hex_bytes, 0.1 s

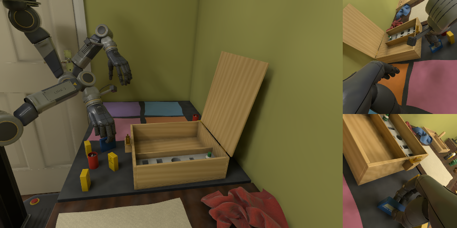R -232 414 673, 0 100 0, 70 -1 -72, 12, tips 15 32 125, 24 60 126, 6 59 126, -10 40 66, -21 39 60. L -253 246 939, 0 100 0, -72 0 70, 96, tips 15 12 123, 21 -106 124, 4 -106 125, -13 -107 122, -28 -104 102. Base. Camera 469, 2 40 92, 100 -5 0

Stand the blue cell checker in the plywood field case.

800800800800800800FFF8017EE7F5800800800800800800800800800800800800800800800800800800000800800800800800800800800800800800800800800800800800800
